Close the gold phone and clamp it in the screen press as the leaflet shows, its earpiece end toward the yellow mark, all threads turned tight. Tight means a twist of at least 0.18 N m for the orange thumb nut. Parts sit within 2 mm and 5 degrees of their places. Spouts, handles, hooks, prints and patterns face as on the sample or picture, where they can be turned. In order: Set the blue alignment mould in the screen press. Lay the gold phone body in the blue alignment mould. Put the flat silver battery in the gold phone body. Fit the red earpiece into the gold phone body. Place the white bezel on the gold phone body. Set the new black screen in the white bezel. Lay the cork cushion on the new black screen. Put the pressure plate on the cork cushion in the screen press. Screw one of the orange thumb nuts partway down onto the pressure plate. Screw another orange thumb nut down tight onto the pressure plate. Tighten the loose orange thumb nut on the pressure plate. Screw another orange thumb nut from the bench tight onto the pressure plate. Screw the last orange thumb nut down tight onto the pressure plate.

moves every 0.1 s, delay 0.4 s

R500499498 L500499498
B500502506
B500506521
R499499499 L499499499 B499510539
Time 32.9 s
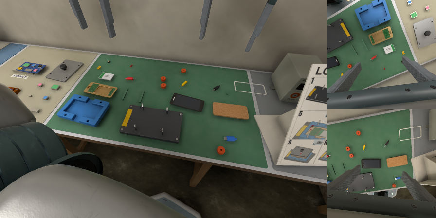C552 R547562360500600500588500452128e599507293 L440569391500600500412500548128e380520334

B499514551
B499515553
B500513545
B500508529
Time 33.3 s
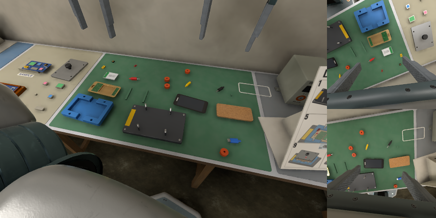C552 R546563360500600500588500452128e600507291 L440569391500600499412500547128e381520336

hold
hold
hold
hold
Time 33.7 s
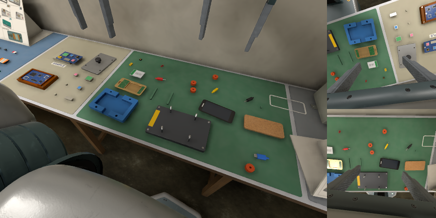C552 R547562359501600500588499452128e601507292 L441569390501600499412501547128e381520334

hold
hold
hold
hold
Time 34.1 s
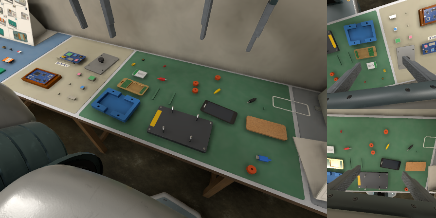C552 R547563360500600500588500452128e598507293 L440569391500600500412500548128e379519334

hold
hold
hold
L501504494500505500500
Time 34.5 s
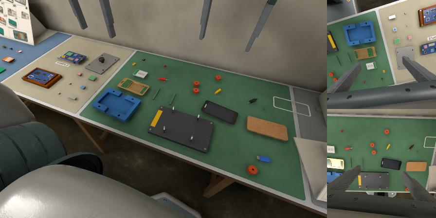C552 R547562360500600500588500452128e599507293 L440569391500600500412500547128e379520334

L502510489500512500500
L504521479500524500500
L505532470500535500500
L507541461500544500500
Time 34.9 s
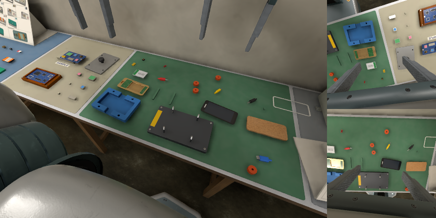C552 R547562360500600500588500452128e599507293 L440569390500600500412500548128e379520334

L507547457500550500500
L508549454500552500500
L508550454500553500500
L508550453500554500500
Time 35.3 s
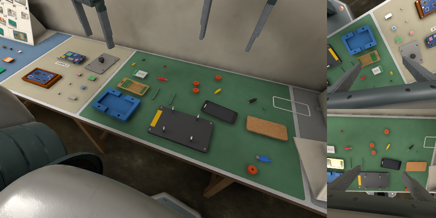C552 R547562360500600500588500452128e599507293 L442579383500600500433500574128e375526332

L508550454500553499500
L507549457500550500500
L506547462499544500500
L505542471499533500500
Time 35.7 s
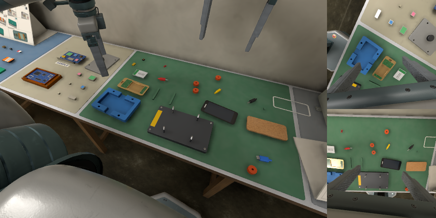C552 R547562360500600500588500452128e599507293 L444595369499600500485500599128e370537329

L504537480499522499500
L502527489
L501519494500505500500
Le500506502
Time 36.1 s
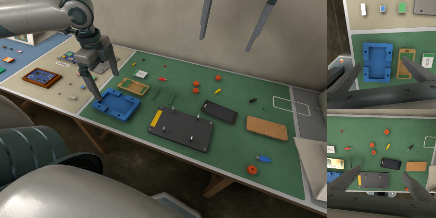C552 R547562360500600500588500452128e599507293 L446611357499600500535500593128e367543327

hold
hold
L500499499
hold
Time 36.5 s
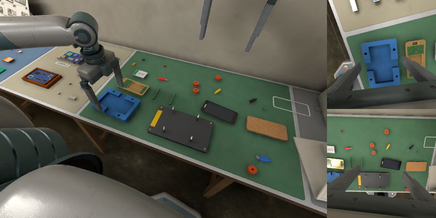C552 R547562360500600500588500452128e599507293 L447619354500600500545500589128e367546327

hold
L500502499
L500505499
L500510499
L501513499500500499500
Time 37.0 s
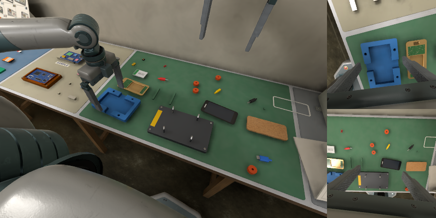C552 R547562360500600500588500452128e599507293 L447619354500600500545500589128e367547327

L501515499
L500514499
L500512498
L500508498
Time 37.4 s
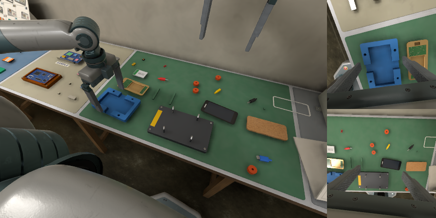C552 R547562360500600500588500452128e599507293 L447622354500600500545500589128e367547327

L500505499
hold
L501500499
L501499499500500500480
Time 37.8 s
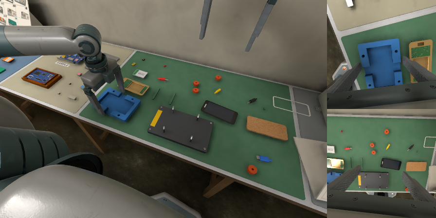C552 R547562360500600500588500452128e599507293 L447626354500600500545500589128e367548327

hold
hold
hold
hold
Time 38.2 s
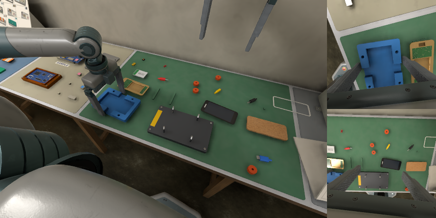C552 R547562360500600500588500452128e599507293 L447627354500600500545500589116e367548327

hold
hold
L500498498
L501497497
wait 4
L500495499
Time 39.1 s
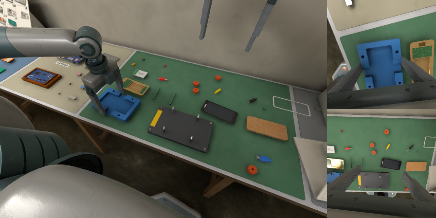C552 R547562360500600500588500452128e599507293 L447627354500600500545500589116e367548327

L500490499
L500479499
L501469498
L506462496
L513462493500499501500
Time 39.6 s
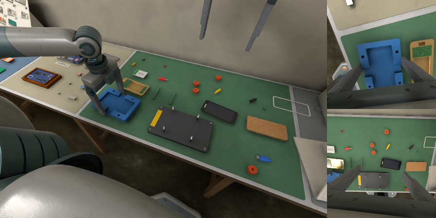C552 R547562360500600500588500452128e599507293 L447625354500600500545500589116e367548327

L528470487e521477523
L543480481500498500500e534468533
L556489475500498500500
L564494472
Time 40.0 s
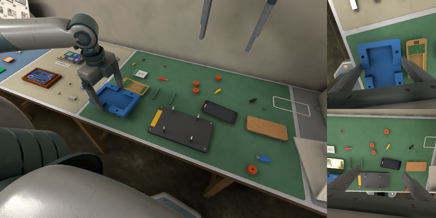C552 R547562360500600500588500452128e599507293 L449614353500600500544500590116e368546328

L567497469500498499500
L569499469500497499500e575466546
L570499469e581468542
L570500469499497499500e586473538
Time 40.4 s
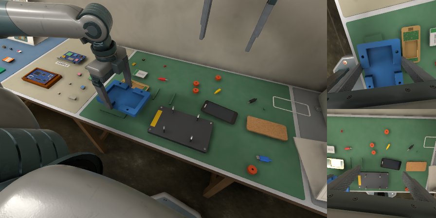C552 R547563360500600500588500452128e599507293 L464611347499600501543500591116e381535340

L570499468499497499500e589477532
L569500469e589481525
L565501470499498499500e584486519
L558503474500498499500e575491513
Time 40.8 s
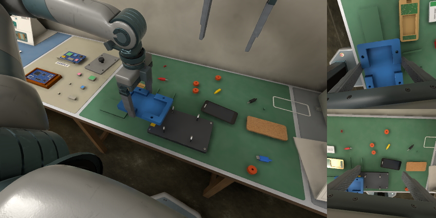C552 R547562360500600500588500452128e598507293 L486610338499600501540499592116e406524354

L543505480e555498509
L527506487e534503506
L514504493e516503503
hold
